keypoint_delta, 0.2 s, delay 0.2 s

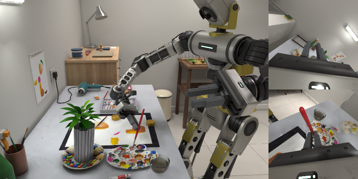R 10 481 846, 47 53 -71, -54 -47 -70, 8. L 140 186 462, -99 10 -13, -16 -47 87, 22. Base. Camera 572, 0 34 94, 100 0 0

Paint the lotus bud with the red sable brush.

R500506499496496494504504505 L500500500 B500500500
